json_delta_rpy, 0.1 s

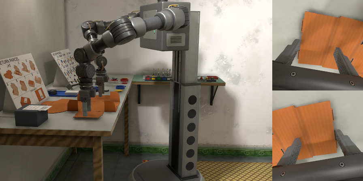R 416 -135 30, -1 1 -100, -39 -92 0, 76. L 576 241 32, -1 0 -100, -38 -92 0, 76. Base. Camera 816 1665 459, -33 -92 -22, -94 33 0

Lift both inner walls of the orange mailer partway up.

{"right": {"position": {"x": 0.0, "y": -0.9, "z": -1.2}, "rotation": {"roll": 0.3, "pitch": -0.1, "yaw": 0.0}}, "left": {"position": {"x": 0.4, "y": 0.8, "z": -1.2}, "rotation": {"roll": -0.8, "pitch": 0.2, "yaw": 0.0}}}
